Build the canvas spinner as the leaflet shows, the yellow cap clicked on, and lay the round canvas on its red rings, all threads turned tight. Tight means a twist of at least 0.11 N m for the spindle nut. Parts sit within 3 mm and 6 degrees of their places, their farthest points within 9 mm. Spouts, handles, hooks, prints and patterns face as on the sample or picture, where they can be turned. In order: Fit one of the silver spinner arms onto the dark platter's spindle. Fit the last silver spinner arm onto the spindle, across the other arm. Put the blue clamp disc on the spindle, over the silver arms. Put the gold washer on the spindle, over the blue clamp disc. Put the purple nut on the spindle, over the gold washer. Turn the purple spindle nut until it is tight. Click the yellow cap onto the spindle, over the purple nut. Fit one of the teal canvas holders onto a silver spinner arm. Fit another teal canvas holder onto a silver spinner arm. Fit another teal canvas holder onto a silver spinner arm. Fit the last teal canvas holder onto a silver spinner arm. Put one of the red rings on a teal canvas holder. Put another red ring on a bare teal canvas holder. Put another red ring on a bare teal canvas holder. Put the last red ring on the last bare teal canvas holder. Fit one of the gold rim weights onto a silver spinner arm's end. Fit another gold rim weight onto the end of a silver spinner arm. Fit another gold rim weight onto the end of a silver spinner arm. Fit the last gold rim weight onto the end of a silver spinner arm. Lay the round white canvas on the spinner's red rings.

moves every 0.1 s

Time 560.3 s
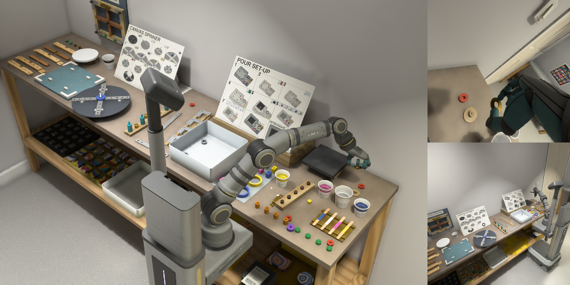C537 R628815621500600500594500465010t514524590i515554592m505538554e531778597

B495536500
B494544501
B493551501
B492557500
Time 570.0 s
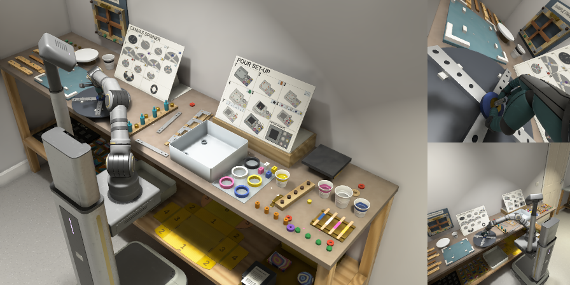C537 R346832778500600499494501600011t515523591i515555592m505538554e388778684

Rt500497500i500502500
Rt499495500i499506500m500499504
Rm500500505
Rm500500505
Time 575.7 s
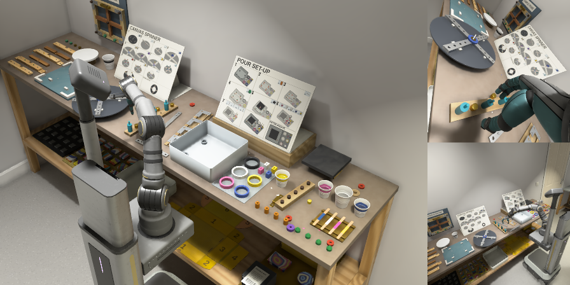C537 R396811720500600500499500600052t513508605i520574605m505572605e432768622

R550502454499506500500t500505500i500496500m500495500
R550503454499506500500t500502500i500496500m500496500
R550503453499506500500t500506499m500497499
R550504453500506500500t500499500i501500500m500499500
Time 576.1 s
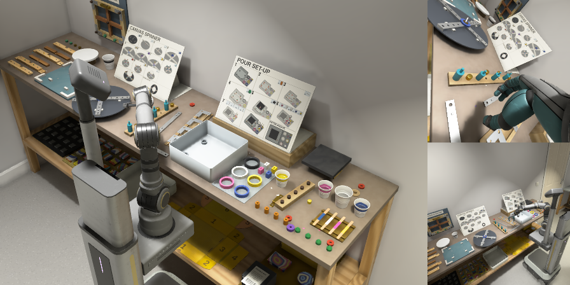C537 R417813702500600500508500600039t513515604i520567605m505566605e430760600

R550504454499506500500t500499500i500499500
R550503454499506500500i500499500
R549503454499506500500
R549503454500506500500
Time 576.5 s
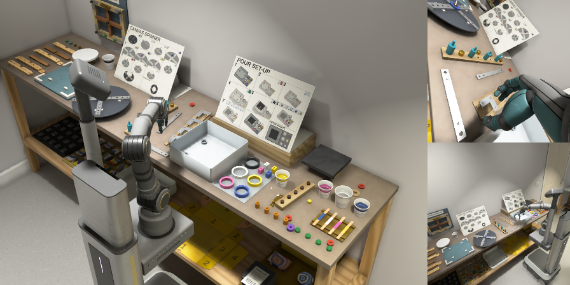C537 R435814685499600500516500599041t513513604i520566605m505566605e423761583

R549503454499506500500
R550503455499506499500
R550504455499506499500
R550504454499506500500
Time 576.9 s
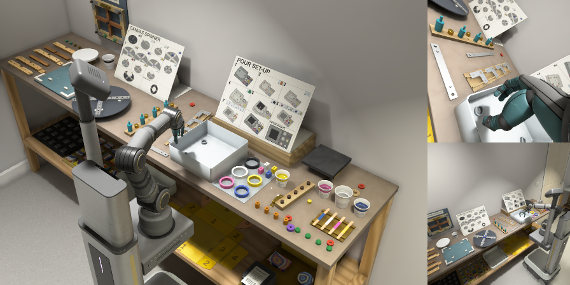C537 R453816668500600501524499597041t513513604i520566605m505566605e419764571

R550504454499506500500
R550503454499506500500
R550503455499506499500
R550503455499506499500
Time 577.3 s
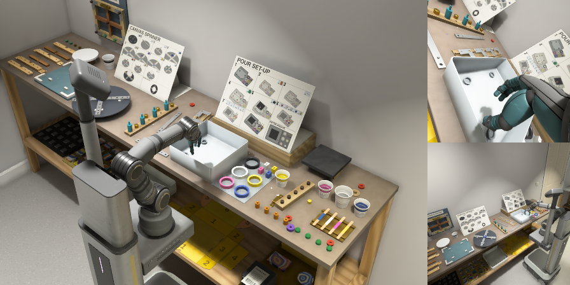C537 R471817652499600501531499595041t513513604i520566605m505566605e417767565

R551504454499506499500
R551504454499506500500
R551504454499506500500
R551504454499506499500
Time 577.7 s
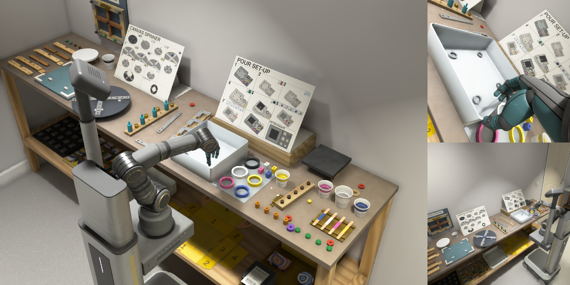C537 R487818637499600501538499593041t513513604i520566605m505566605e418767564

R551504454499506499500
R551504454499506499500
R551503455498507500500
R551504454498507499500
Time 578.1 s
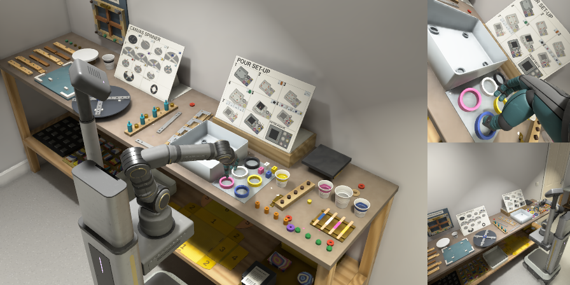C537 R505820621499600501545499589041t513513604i520566605m505566605e424764568

R550504455499506499500
R547504458499506499500
R543504461499505500500
R537501467498505500500e539494573
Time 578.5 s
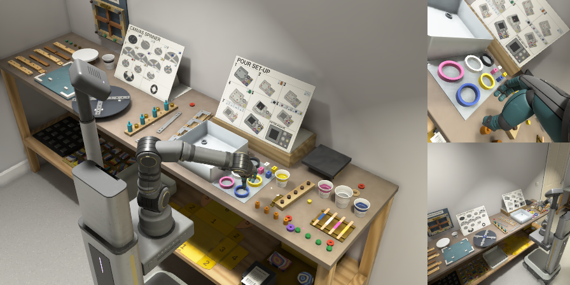C537 R524822603498600501552500585041t513513604i520566605m505566605e435761578

R532499472499504499500e542502581
R529501476499504498500e544511564
R528504477500503499500e541514533
R532504472500504499500e545518516
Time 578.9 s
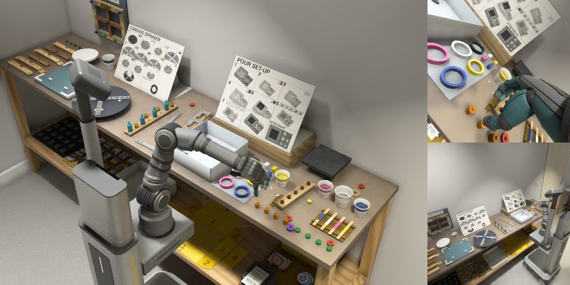C537 R534822594500600500556500583041t513513604i520566605m505566605e450763602

R540504464500505500500
R546506457500506500500
R549509455500506500500
R545517457500506499500
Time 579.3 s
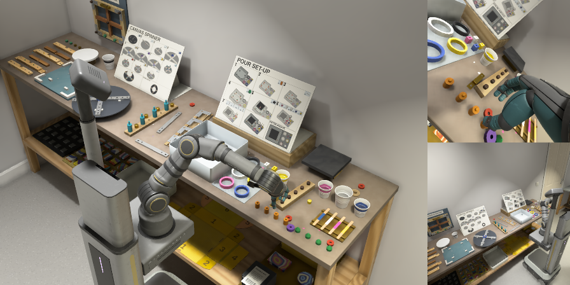C537 R551824579499600500561500579041t513513604i520566605m505566605e470773601

R541525461500505499500
R530529471500504499500
R518528483
R507520493
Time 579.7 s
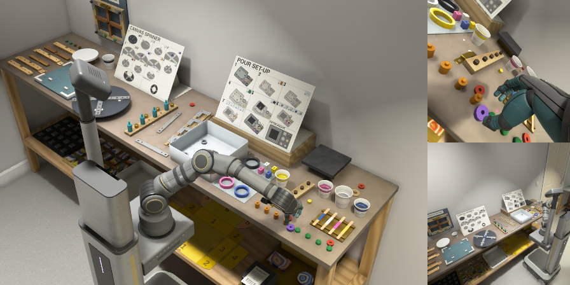C537 R561835570500600500565500576041t513513604i520566605m505566605e483784593

hold
hold
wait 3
R500500501
R500500502
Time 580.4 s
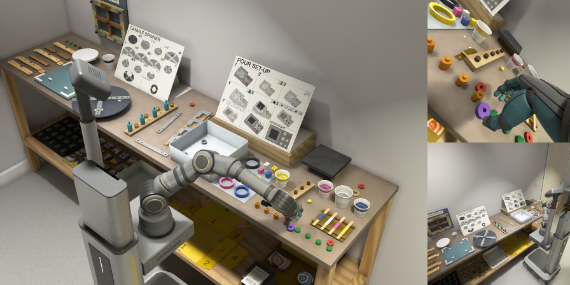C537 R561836569500600500565500576041t513513604i520566605m505566605e483785593

hold
hold
hold
R498509499e503503504
R498518499500501501500
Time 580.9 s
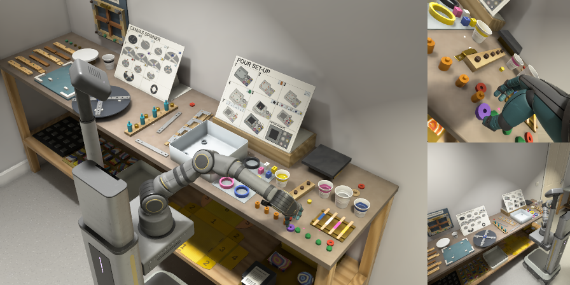C537 R561836570500600500565500576041t513513604i520566605m505566605e483785594

R498522499
R499518500
hold
R500504501
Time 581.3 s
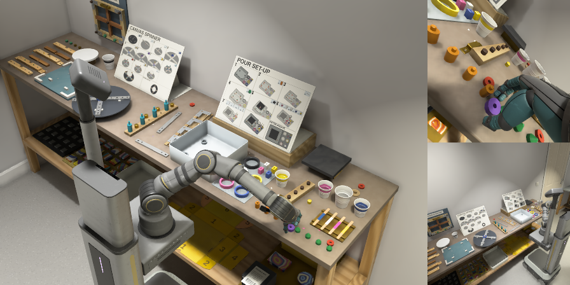C537 R561844569499600500565500576041t513513604i520566605m505566605e485787595

hold
Rt500503500i500497500m500497500
Rt500508500i500491500m500492500
Rt500512500i500488500m500488500
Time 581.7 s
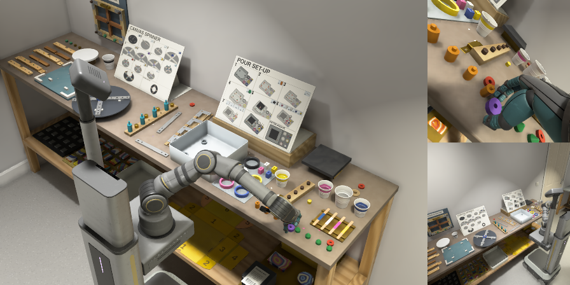C537 R561844569499600500565500576035t513516605i520563606m505563605e485787595

Rt500511500i500488500m500488500
Rt500506500i500494500m500495500
Rt500504499i500498499m500499499
Rt501511497i499497498m500498498
